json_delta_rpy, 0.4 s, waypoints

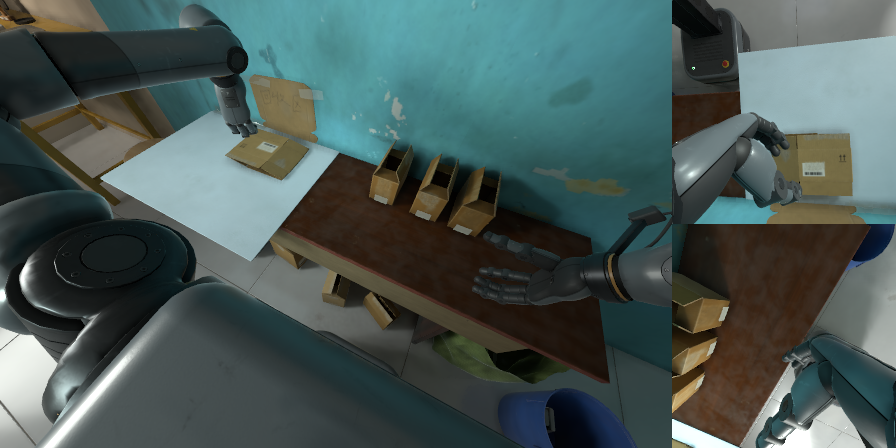R 411 -146 746, 21 90 -39, -8 -38 -92, 96, tips 17 -13 122, 29 105 124, 6 107 125, -18 107 121. L 545 548 787, 64 44 -63, 52 36 77, 50, tips 17 -14 124, 27 -80 124, 6 -80 125, -16 -80 121. Camera 114 32 1138, 51 25 -82, 44 -90 0

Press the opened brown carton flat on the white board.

{"done": true}
